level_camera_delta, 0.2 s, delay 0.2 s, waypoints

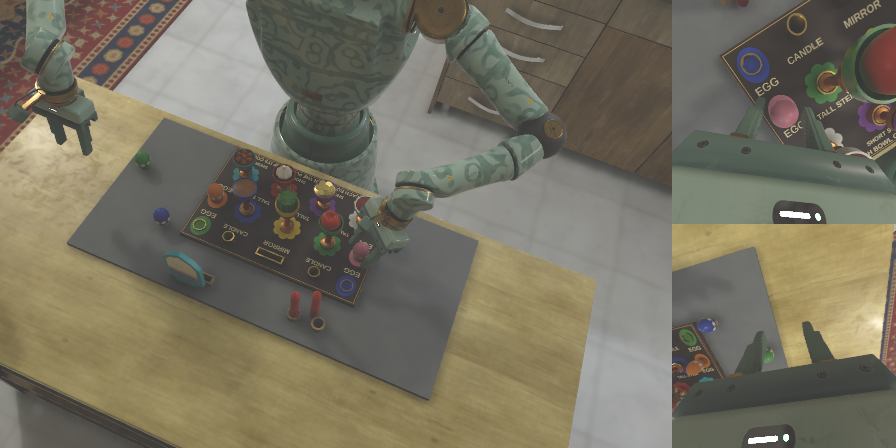R -445 934 719, -6 99 -12, -92 -1 39, 50. L 153 1045 560, -37 91 -16, -39 0 92, 50. Base. Camera 1096, 8 86 51, 100 -9 0

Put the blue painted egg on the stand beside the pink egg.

R500500500500499500500 L500489501500500500499 B500499500
